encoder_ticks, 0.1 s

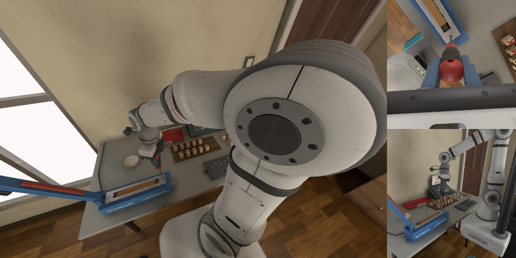R joints -29 -4 128 0 55 -33, 357 166 257, 1 1 -100, 88 -47 0, 31. Torso joints 486. Base. Camera 2 123 724, 70 -24 -67, -33 -94 0
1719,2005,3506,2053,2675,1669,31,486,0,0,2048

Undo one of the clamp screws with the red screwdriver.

1717,2007,3506,2052,2671,1322,0,486,0,0,2048
